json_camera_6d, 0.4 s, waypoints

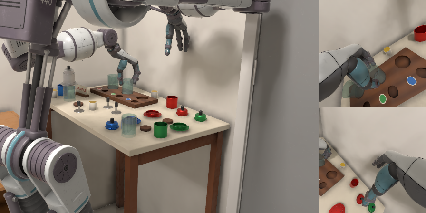R 70 -251 1797, -4 95 30, 51 -24 82, 119, tips 21 -14 152, 34 129 154, 9 130 155. L -159 -129 2045, -5 95 31, -78 16 -61, 50, tips 22 -19 153, 34 -90 154, 9 -89 154. Base. Camera 581, 4 -95 -30
{"right": {"position": [0.070, -0.251, 1.797], "rotation": [-0.857, -0.189, 0.480, 0.514, -0.238, 0.824], "gripper": 0.119, "thumb": [0.021, -0.014, 0.152], "index": [0.034, 0.129, 0.154], "middle": [0.009, 0.130, 0.155]}, "left": {"position": [-0.159, -0.129, 2.045], "rotation": [0.629, 0.271, -0.729, -0.776, 0.161, -0.610], "gripper": 0.050, "thumb": [0.022, -0.019, 0.153], "index": [0.034, -0.090, 0.154], "middle": [0.009, -0.089, 0.154]}, "base": [0.000, 0.000, 0.000]}

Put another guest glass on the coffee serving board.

{"right": {"position": [0.053, -0.245, 1.769], "rotation": [-0.904, -0.164, 0.395, 0.426, -0.256, 0.868], "gripper": 0.097, "thumb": [0.022, 0.000, 0.154], "index": [0.033, 0.112, 0.155], "middle": [0.009, 0.116, 0.154]}, "left": {"position": [-0.159, -0.128, 2.046], "rotation": [0.636, 0.269, -0.723, -0.770, 0.163, -0.616], "gripper": 0.052, "thumb": [0.022, -0.018, 0.153], "index": [0.034, -0.091, 0.154], "middle": [0.009, -0.090, 0.154]}, "base": [0.000, 0.000, 0.000]}
